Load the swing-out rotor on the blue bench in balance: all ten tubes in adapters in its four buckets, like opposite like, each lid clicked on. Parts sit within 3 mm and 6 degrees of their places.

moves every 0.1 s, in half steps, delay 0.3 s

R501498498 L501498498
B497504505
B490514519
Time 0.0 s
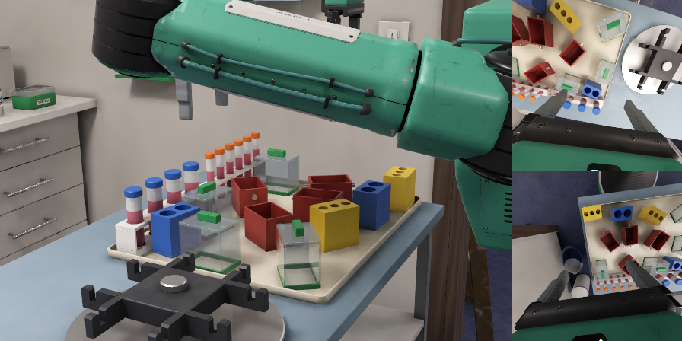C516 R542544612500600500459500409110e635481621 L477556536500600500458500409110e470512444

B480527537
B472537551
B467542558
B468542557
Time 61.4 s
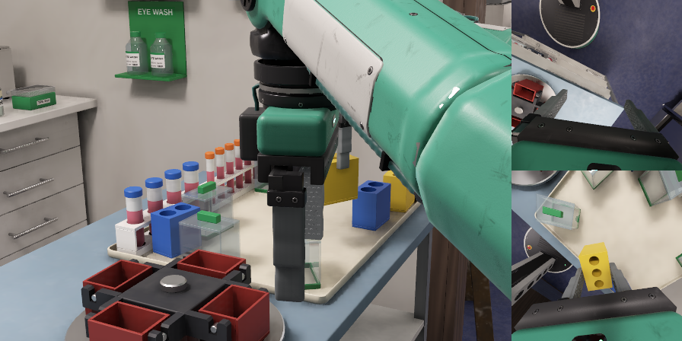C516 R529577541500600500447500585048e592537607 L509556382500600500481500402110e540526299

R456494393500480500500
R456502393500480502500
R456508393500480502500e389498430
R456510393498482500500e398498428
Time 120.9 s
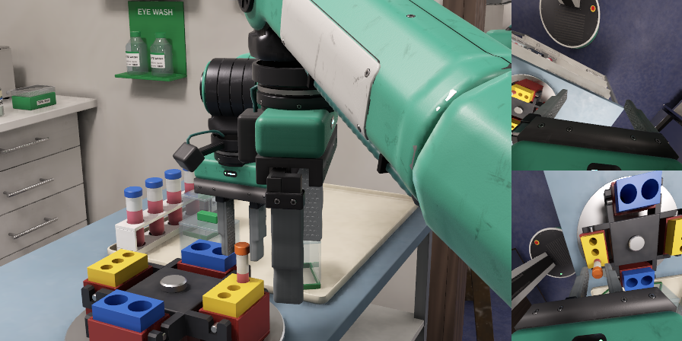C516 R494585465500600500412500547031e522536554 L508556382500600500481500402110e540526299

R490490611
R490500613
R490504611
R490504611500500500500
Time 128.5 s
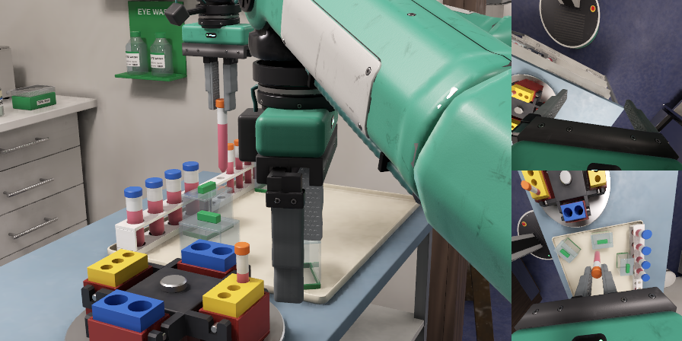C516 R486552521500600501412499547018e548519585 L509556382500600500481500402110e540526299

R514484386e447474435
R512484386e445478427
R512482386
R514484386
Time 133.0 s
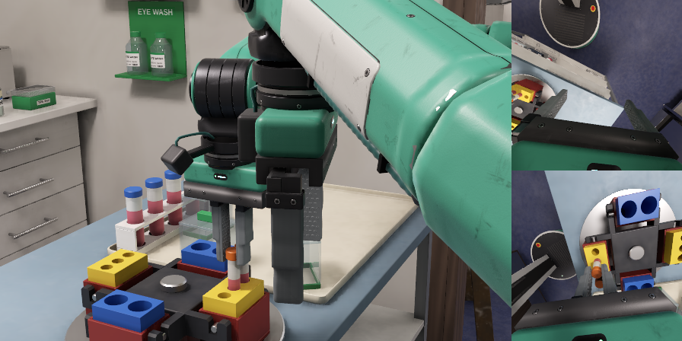C516 R492588459500600500412500547018e519526547 L509556382500600500481500402110e540526299

R502498501
hold
hold
hold
R502498501500500500513
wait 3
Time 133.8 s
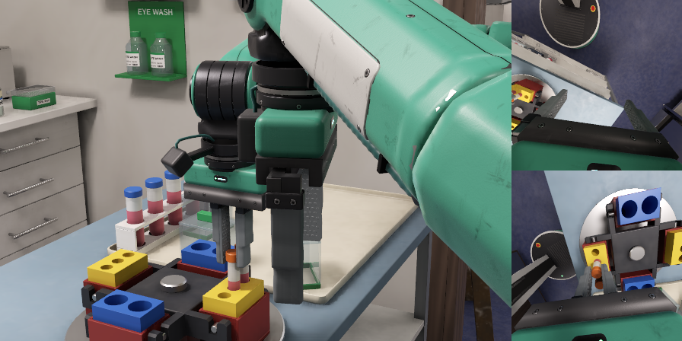C516 R492588459500600500412500547018e519526547 L509556382500600500481500402110e540526299

hold
hold
R503472512
R502446526
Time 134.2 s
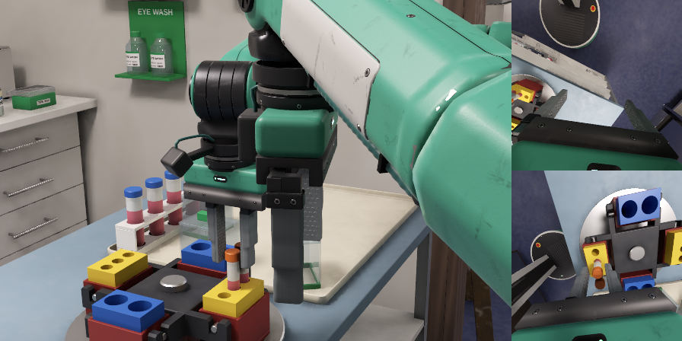C516 R492588459500600500412500547031e519526547 L509556382500600500481500402110e540526299

R500440558
R497454589
R495474608
R495490614
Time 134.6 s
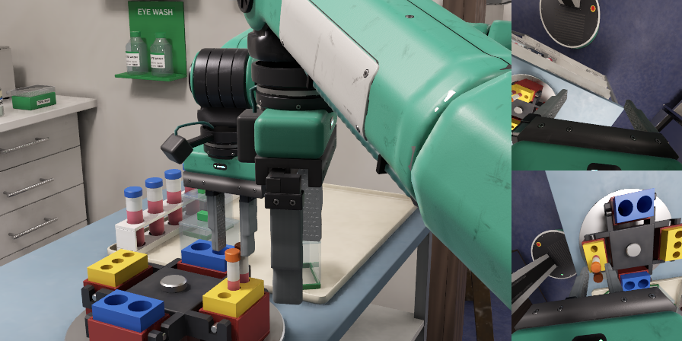C516 R491581462500600500412500547031e522522552 L508556382500600500481500402110e540526299

R497500614
R496502612502500500500
R496504612e558504568
R497504614502500500503
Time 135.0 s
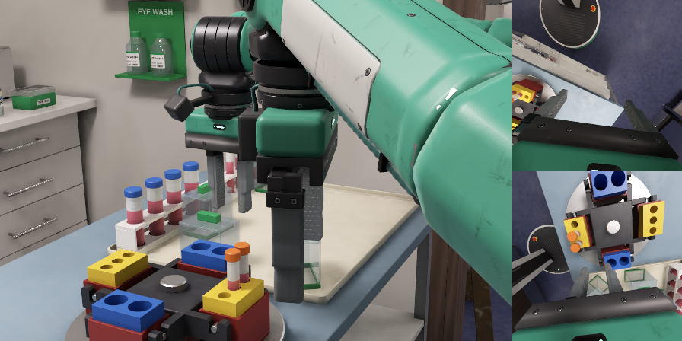C516 R490577484500600499412500547031e533522569 L509556382500600500481500402110e540526299

R497502614
R497502614500500500500
R495502614
R495502614
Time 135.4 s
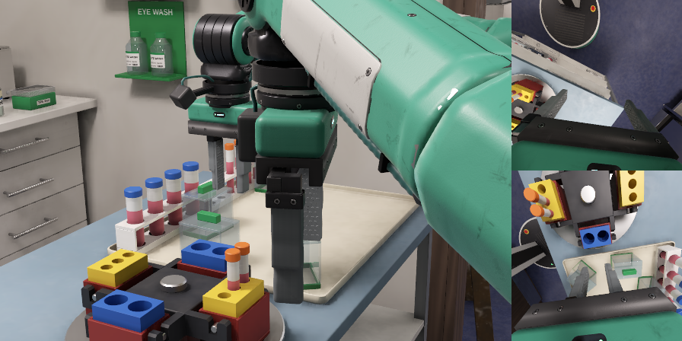C516 R489578507500600500412500547034e545524583 L509556382500600500481500402110e541526298

R496502612e554504536
R496502612
R496502612
R496502612
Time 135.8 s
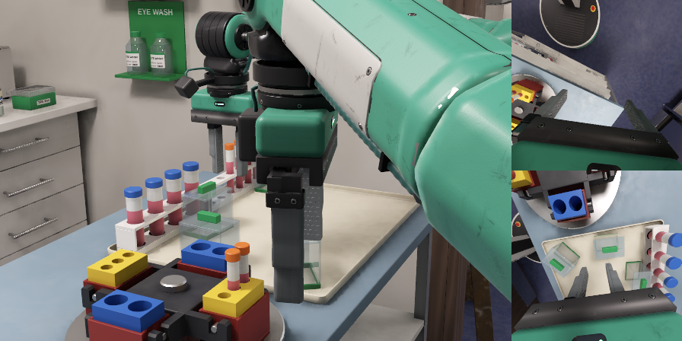C516 R487579531500600500412500547034e558526593 L509556382500600500481500402110e541526299

R496502612
R496502612
R496502612e532502515
R496502612e523502511
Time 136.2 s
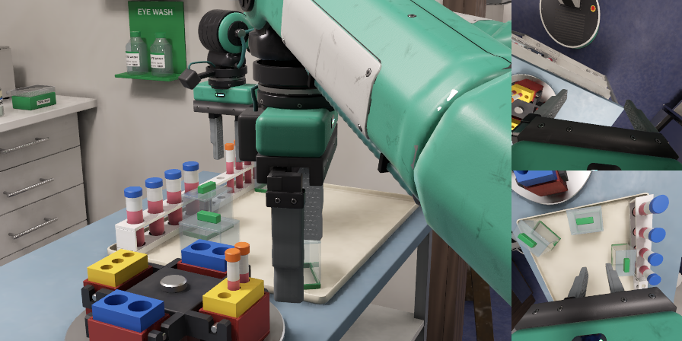C516 R486579554500600500412500547034e569528599 L509556382500600500481500402110e540526299

R496502612500500500500e518504508
R496504610e514504505
R496504610e507504502
R496500610e500502500
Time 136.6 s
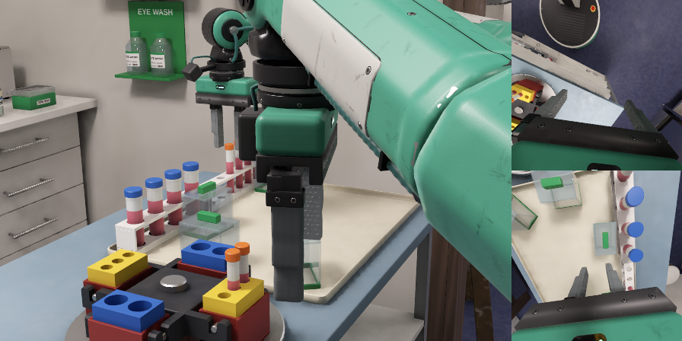C516 R484580578500600500412500547034e575529602 L509556382500600500481500402110e541526298

R495502608
R496504604
R497510581
R499514554
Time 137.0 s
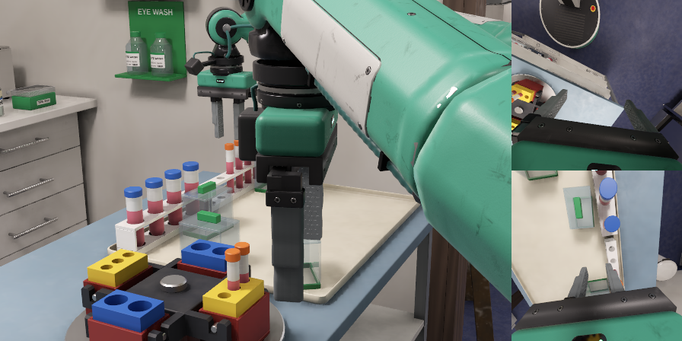C516 R483581601500600499412500547034e576530602 L509556382500600500481500402110e540526299

R498512527
R501504512
hold
hold
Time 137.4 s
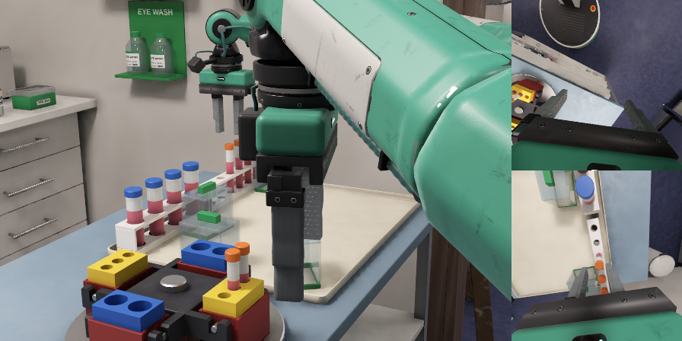C516 R482584617500600500412500547034e574531602 L509556382500600500481500402110e540526299

hold
hold
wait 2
R501498498
R501498496
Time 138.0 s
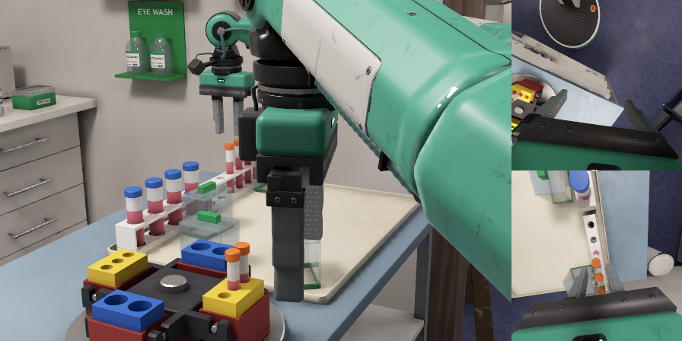C516 R482584618500600500412500547034e574531602 L509556382500600500481500402110e540526299

hold
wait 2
R503512497
R503526495
R503532495
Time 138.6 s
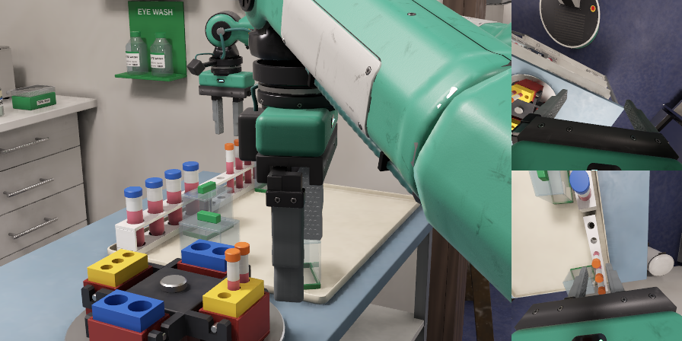C516 R482584617500600500412500547034e574531602 L509556382500600500481500402110e540526299

R501526498
R502522500
R502520500
R501512498
